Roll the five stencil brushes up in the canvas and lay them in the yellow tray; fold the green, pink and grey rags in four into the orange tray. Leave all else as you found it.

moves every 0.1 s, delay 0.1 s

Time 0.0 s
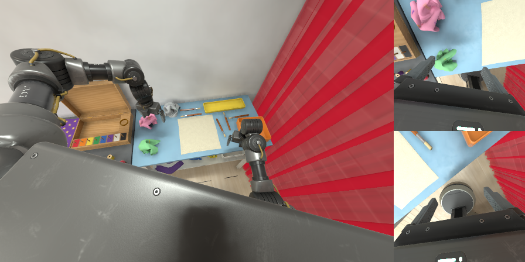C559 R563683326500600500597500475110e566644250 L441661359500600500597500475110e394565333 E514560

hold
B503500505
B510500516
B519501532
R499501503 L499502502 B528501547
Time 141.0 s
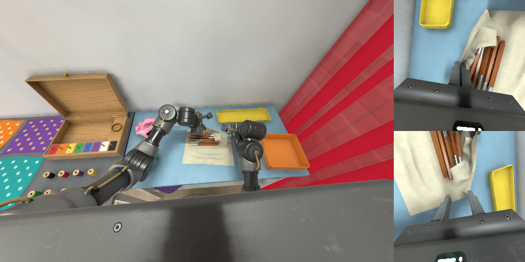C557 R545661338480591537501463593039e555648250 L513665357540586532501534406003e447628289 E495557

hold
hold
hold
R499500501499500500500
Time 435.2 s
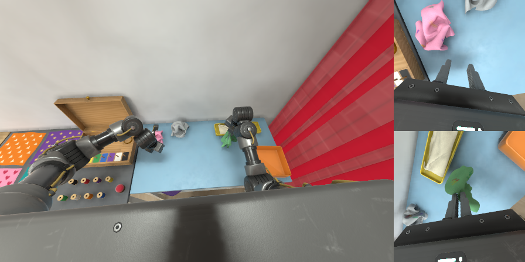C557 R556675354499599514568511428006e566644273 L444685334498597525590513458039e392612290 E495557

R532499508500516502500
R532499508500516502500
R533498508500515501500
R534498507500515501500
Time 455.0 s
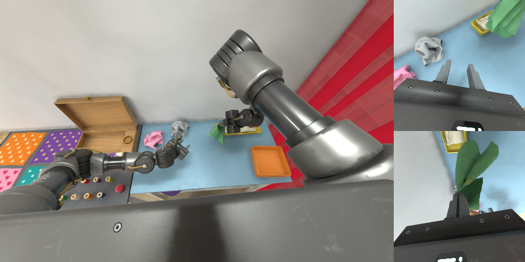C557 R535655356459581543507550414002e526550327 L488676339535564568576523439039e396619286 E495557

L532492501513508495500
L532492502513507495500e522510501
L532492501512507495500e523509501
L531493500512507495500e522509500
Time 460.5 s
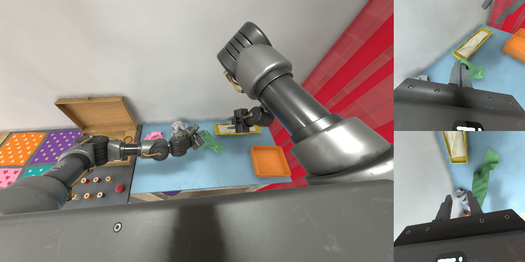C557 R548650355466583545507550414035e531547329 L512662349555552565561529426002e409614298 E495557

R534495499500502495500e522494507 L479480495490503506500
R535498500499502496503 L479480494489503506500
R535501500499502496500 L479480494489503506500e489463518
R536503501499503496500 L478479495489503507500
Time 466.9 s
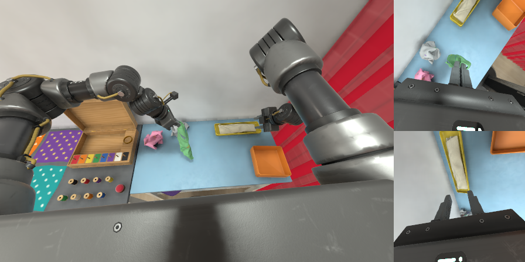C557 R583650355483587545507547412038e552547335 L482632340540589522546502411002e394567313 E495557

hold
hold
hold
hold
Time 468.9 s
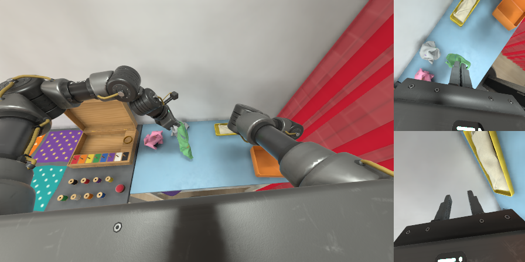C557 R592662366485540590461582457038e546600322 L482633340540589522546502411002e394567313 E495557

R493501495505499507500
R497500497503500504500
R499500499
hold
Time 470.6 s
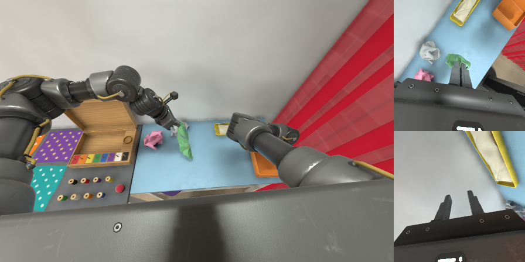C557 R590662364480533592454580462038e545607318 L482633340540589522546502411002e394567313 E495557

hold
hold
hold
hold
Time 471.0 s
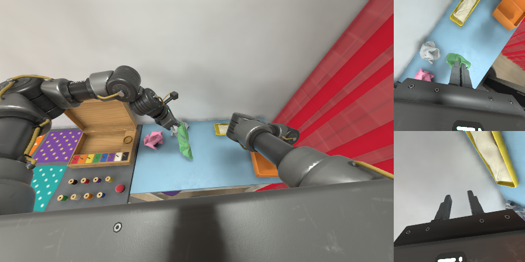C557 R590662364480533592454580462038e545607318 L482633340540589522546502411002e394567313 E495557

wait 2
R501501499500498498500
R503503497499496495500
R506505496498495492500
R509506495498493488500
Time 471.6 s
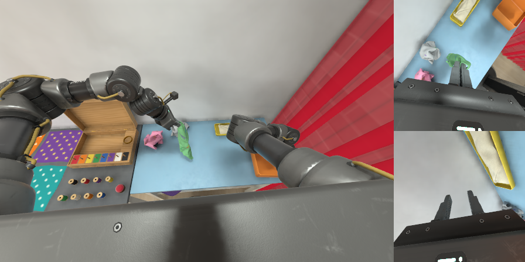C557 R591663364479535591459582459038e545608317 L482633340540589522546502411002e394567313 E495557

R512507494497490485500e502508495
R515508493497488482500e502508494
R517508493496486479500e502510492
R520509492495484476500e502513490
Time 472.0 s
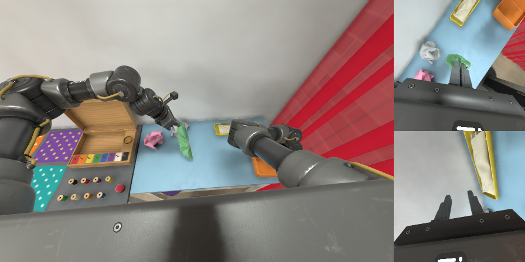C557 R596666361474544586486586452038e546611314 L482633340540589522546502411002e394567313 E495557

R522507493495483473500e502514489
R524505495496482471500e502515488
R524502498496480469500e502515487
R523500501496479467500e502515486
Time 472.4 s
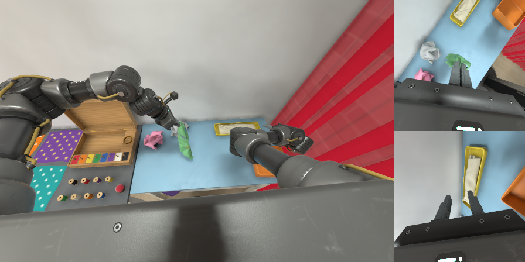C557 R605669359473560575533579448038e547618309 L482633340540589522546502411002e394567313 E495557

R520496504497478467500e502515485
R516493508498477467500e502515484
R511491512499475466500
R504488516501475467500
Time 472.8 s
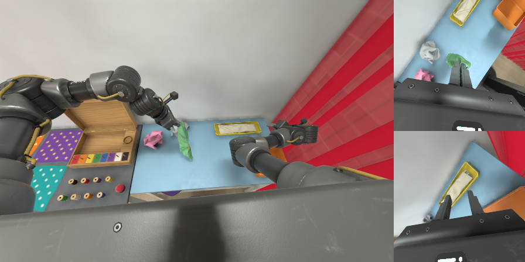C557 R613667361483574564580549465038e549625302 L482633340540589522546502411002e394567313 E495557

R494486519502474469500
R483484523501473473500
R472486525499476478500e511514483
R466489522497480484500e515512486
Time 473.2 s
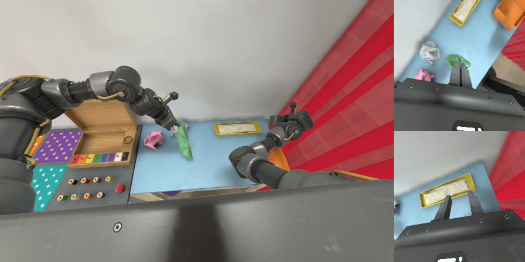C557 R609661370492579560600509501038e551632294 L482633340540589522546502411002e394567313 E495557

R461494517496482488500e515510488
R462499511495485490500e513508491
R465503505494487491500e512506492
R467507500494488492500e510505492
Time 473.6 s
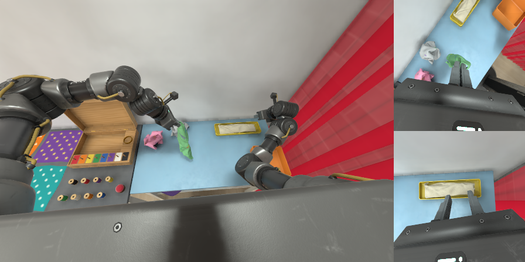C557 R594660376494585553596492525038e558637288 L482633340540589522546502411002e394567313 E495557

R471508498494489492500e509504493
R475510495495491493500e507504494
R480510494496493495500e506503495
R484509494496494496500
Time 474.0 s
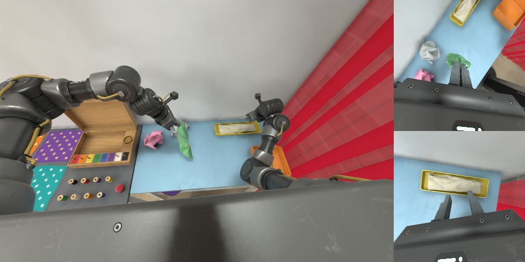C557 R582663375497589545590483540038e563639284 L482632340540589522546502411002e394567313 E495557

R489506496497496497500
R494504497
R497502499500499500500
R499500500500499500500
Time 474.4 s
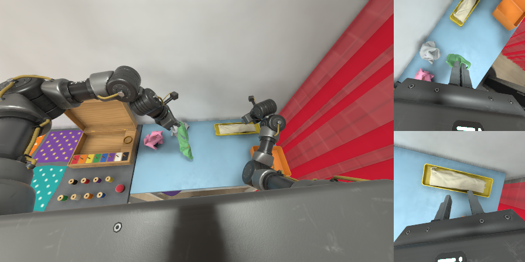C557 R578666373498591542587481545038e564640282 L482633340540589522546502411002e394567313 E495557

hold
hold
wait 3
L500500500500501500500
R500500500501500500500 L500500500500502500500
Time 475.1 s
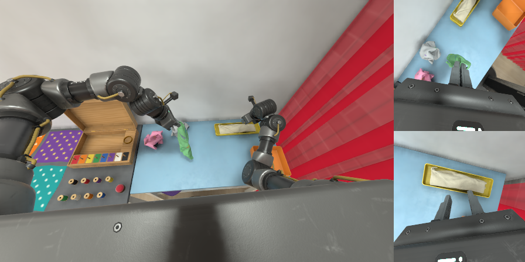C557 R578666373498591542587481546038e564640283 L482633340540589522545502411002e394567313 E495557

R498500502502499500500 L500499499501505500500
R496500504504497500500 L500499498502508501500
R493501506507495501500 L499499497502511502500
R491501507508494501500 L499499498503513502500
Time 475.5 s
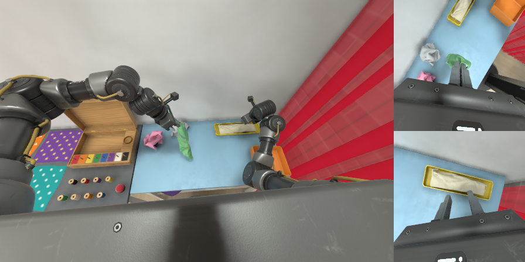C557 R577666374497589545586479547038e565640282 L482633339541589520538504407002e394567313 E495557

R490501508509493501500 L499499498503515502500e499495500
R488502508510493502500 L499499497504516502500
R485502506511492502500 L499499497504516502500
R483502503511491503500 L499499497504516502500
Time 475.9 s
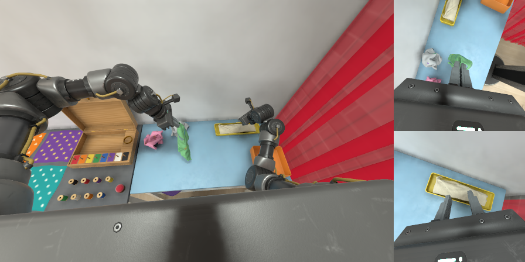C557 R572667378490582556581474552038e567642278 L481632338542589516516510402002e393566313 E495557

R482502501510490504500 L499499497504516502500
R480503499508490504500 L499499497504516503500
R479503497508490504500 L499499497503515503500
R479503495507490505500 L499499498503515502500
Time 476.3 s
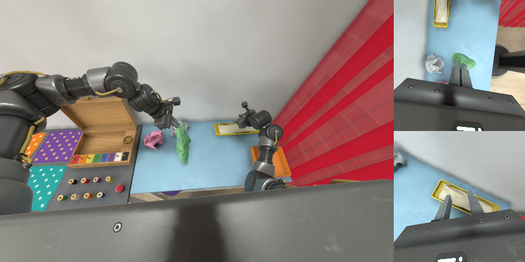C557 R564668378477573564575470560038e566644273 L481632337542590511493516401002e393564313 E495557

R478504491506490506500 L499499497504516502500
R477505488506489507500 L499499497504516502500
R477505486506489507500 L499499497504516502500e504491503
R478504484504489507500 L498499497504516502500
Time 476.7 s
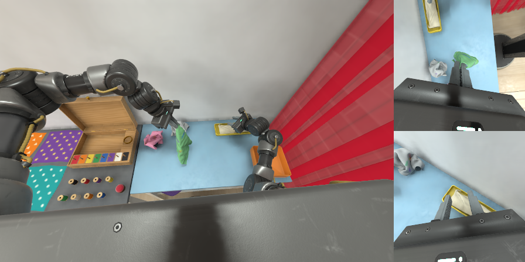C557 R554670374461564566567471568038e564645270 L480632336542591506470520407002e394563314 E495557

R478504482503489507500 L498499497504516503500
R479504480503490508500e511503489 L498499498503515503500
R478504477502490509500e520504485 L499499498503516502500
R479505474501489509500e526503484 L499499497504516502500
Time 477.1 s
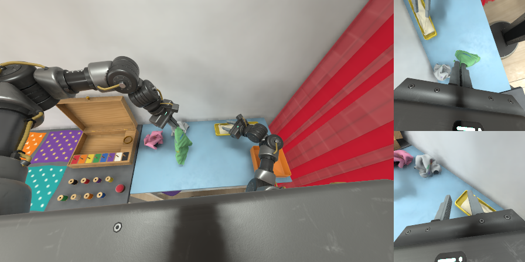C557 R545671366445556562560474576038e566646266 L480631335539592502449523417002e395559315 E495557

R480504473501489509500e528502484 L499499497504516502500
R481503472501489509500e529501484 L499499497504515502500
R483503471500490509500e528500485 L498499498503515503500
R484503470499490509500e528498486 L498499498504516503500
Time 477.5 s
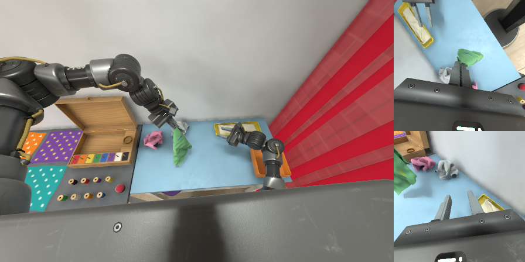C557 R536673355430547553550480584038e577647259 L479631334536593498431526433002e397557316 E495557

R485502468498490510500e528497487 L498499498504516502500
R486502466498490510500e523497488 L498499497504516502500
R487501466497490510500e521497488 L498499497504516502500
R489500466497491510500e518497490 L498499497504516503500
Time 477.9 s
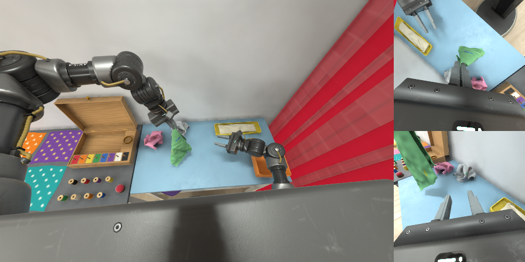C557 R530674341417538541540489591038e587647253 L478631333532595496416526453002e399554317 E495557

R491499469497492509500e517497490 L498499498503515503500
R492499472497492508500e516496492 L499499498503514502500
R494500477498494506500e514496495 L499499499503512501500
R495500483498496505500e510497496 L499499499502510501500
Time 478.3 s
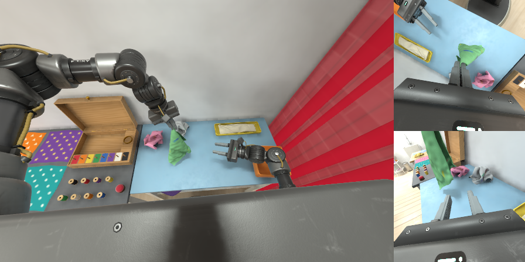C557 R526674328409529529530498595038e595645248 L478630332528596494407525473002e401552318 E495557

R497499490499497503500e508497499 L499499499501506501500
R498499495e507498501 L499500499501503501500
hold
R500500499
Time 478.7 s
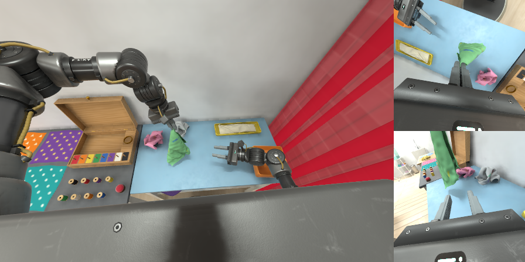C557 R525674324407526526527500596038e599644247 L477630332526596494405525481002e403550318 E495557

hold
hold
hold
hold
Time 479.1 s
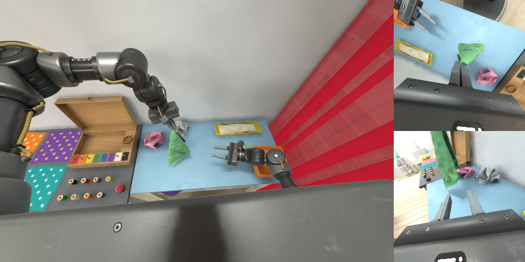C557 R525673324407526526527500596038e599644247 L477630332526596494405525481002e403550318 E495557

hold
hold
hold
hold
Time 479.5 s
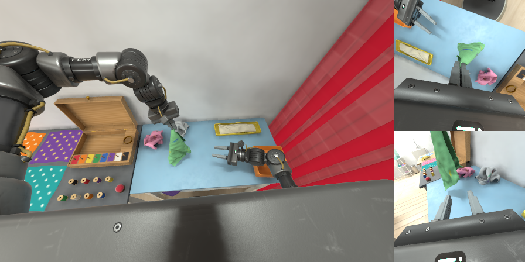C557 R525674324407526526527500596038e599644247 L477630332526596494405525481002e403550318 E495557

L500500500500501500500
hold
hold
hold
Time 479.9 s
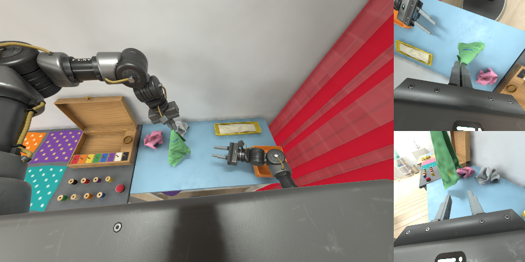C557 R525674324407526526527500596038e599644247 L477630332526596493405525482002e403550318 E495557

hold
hold
hold
hold
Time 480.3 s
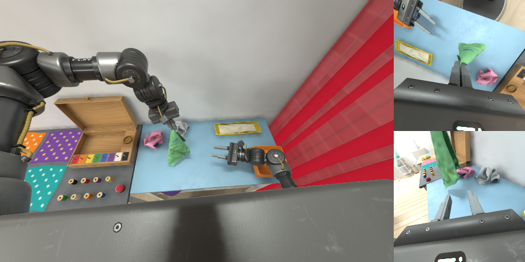C557 R525674324407526526527500596038e599644247 L477630332526596493405525482002e403550318 E495557

hold
hold
hold
hold
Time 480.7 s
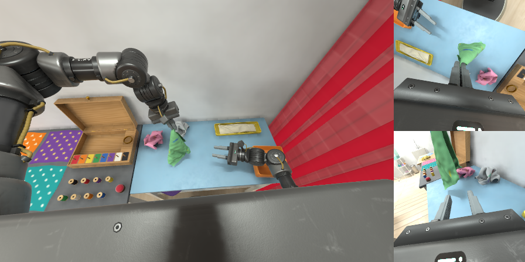C557 R525674324407526526527500596038e599644247 L477630332526596493405525482002e403550318 E495557

hold
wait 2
R499500501
R497500501
R493499503500499500500
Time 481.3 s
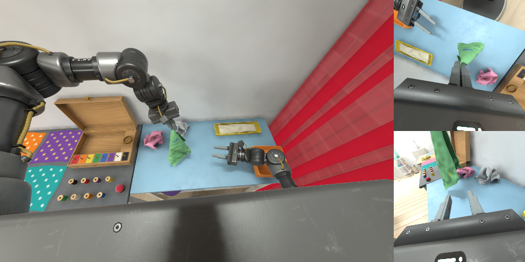C557 R525674324407526526527500596038e599644247 L477630332526596493405525482002e403550318 E495557

R489498505500498500497
R484497508500498500500
R480498510500497500500
R478497511500497500500
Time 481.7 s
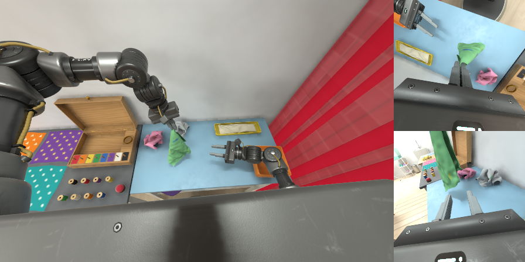C557 R521673326406526524525500597035e596644251 L477630332526596493405524482002e403550318 E495557

R477497511500497500500
R476497512500497500500
R476496512500497500497
R476496512500497500500
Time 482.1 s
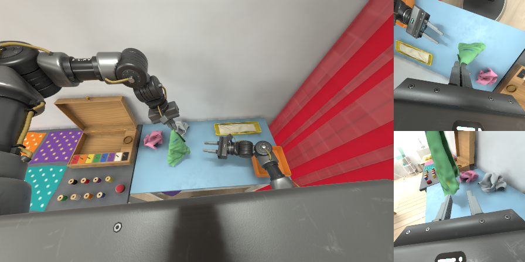C557 R511672331405526520520500598035e591645259 L477630332526596493405524482002e403550318 E495557

R477497512500497500500
R477497511500497500500
R478497510500497499500
R482497508
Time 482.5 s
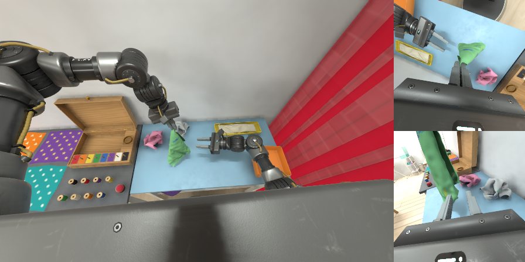C557 R501670336404525515516500599032e585644268 L477630332526596493405524482002e403550318 E495557

R487498507500499500497
R492499504500499500500
hold
R499499500
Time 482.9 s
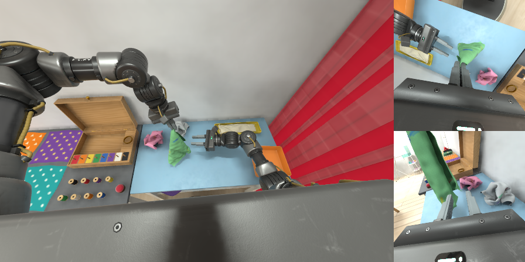C557 R495670339404526513513500599029e581643273 L477630332526596493405525482002e403550318 E495557

hold
R500500500
hold
hold
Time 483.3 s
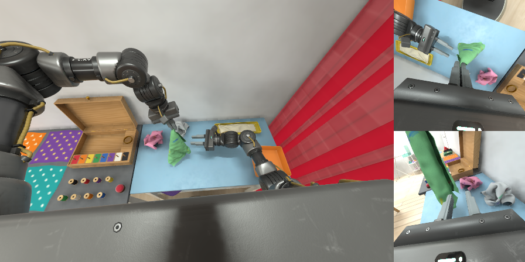C557 R495669339404526513513500599029e581643273 L477630332526596493405525482002e403550318 E495557

hold
hold
R499500500
R497500500
R493501499
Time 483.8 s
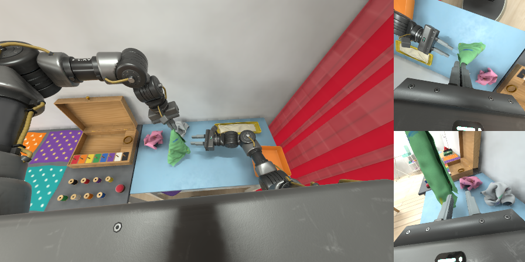C557 R494670339404526513513500599029e580643273 L477630332526596493405525482002e403550318 E495557

R490503499
R487504499
R486504500
R486504501
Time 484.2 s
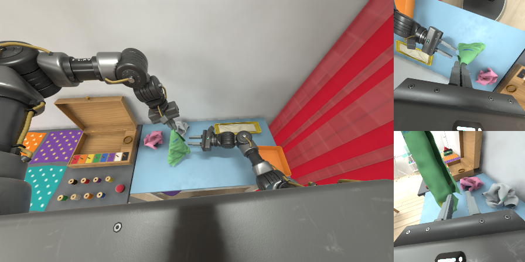C557 R490671339404526513513500599029e578643274 L477630332526596493405525482002e403550318 E495557

R486504502
R487504502
R488503501
R492502501
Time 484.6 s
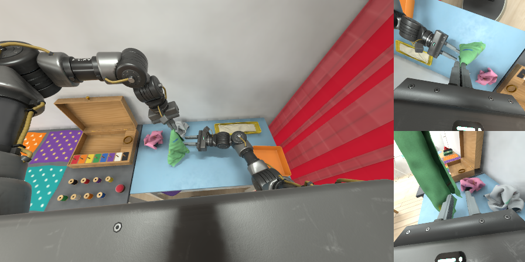C557 R484672340404526513513500599029e574643275 L477630332526596493405525482002e403550318 E495557

R495501501
hold
hold
R501500499499500500471
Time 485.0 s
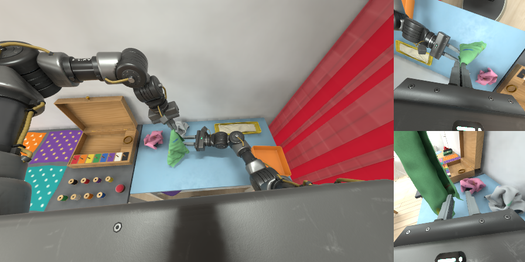C557 R482673340404526513513500599029e572643276 L477630332526596493405525482002e403550318 E495557

hold
R500500500500500500500
hold
hold
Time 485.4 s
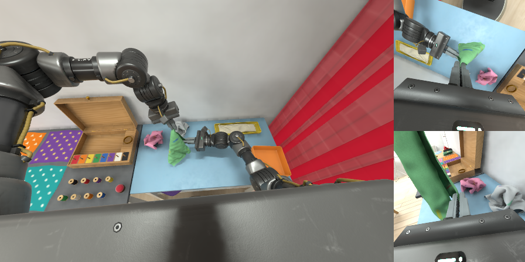C557 R482673340404526513513500599002e572643276 L477630332526596493405525482002e403550318 E495557

hold
hold
hold
hold
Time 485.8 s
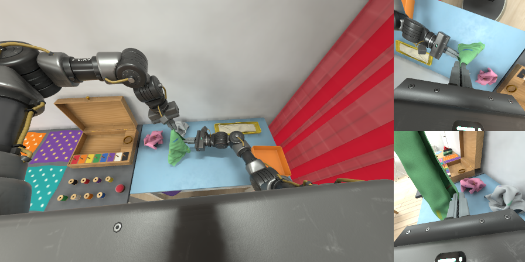C557 R482673340404526513513500599002e572643276 L477630332526596493405525482002e403550318 E495557

hold
hold
hold
hold
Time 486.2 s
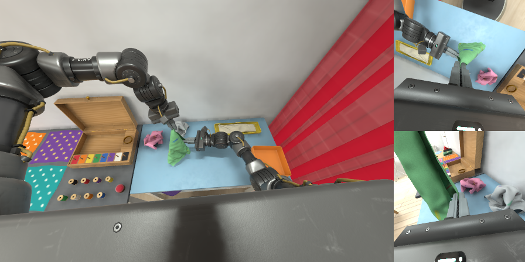C557 R482673340404526513513500599002e572643276 L477630332526596493405525482002e403550318 E495557

hold
hold
hold
hold
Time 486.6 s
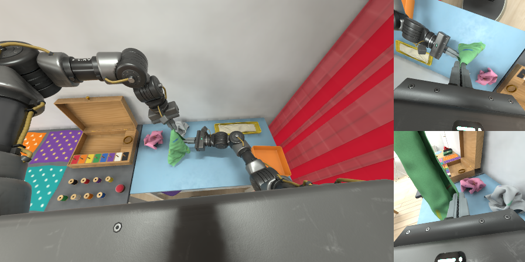C557 R482673340404526513513500599002e572643276 L477630332526596493405525482002e403550318 E495557

hold
R501499499 L500500500500499500500
R502499499
R504499499500499499500 L500500499498497500500
R507497498500499497500 L501501498497494500500
R511495498500499496500 L501502497496491501500
